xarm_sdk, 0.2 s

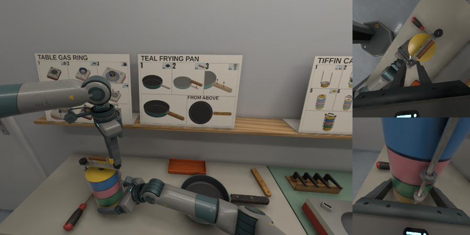R 538 344 26, 16 85 -49, 98 -19 0, 115. L 532 270 274, 1 0 -100, 69 72 1, 35. Base. Head 5 28. Camera 146 10 663, 88 8 -47, 9 -100 0
right.set_servo_cartesian([537.6, 343.7, 26.2, -180.0, -60.4, 79.3])
right.set_gripper_position(762)
left.set_servo_cartesian([532.4, 269.6, 274.2, 179.6, 0.1, 136.2])
left.set_gripper_position(231)
base.move(0.0, 0.0, 0.0)
head.move(5.0, 28.1)

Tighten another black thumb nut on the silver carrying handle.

right.set_servo_cartesian([537.6, 344.0, 25.9, -179.7, -60.1, 79.2])
right.set_gripper_position(694)
left.set_servo_cartesian([532.8, 269.6, 283.8, 179.7, 0.0, 169.1])
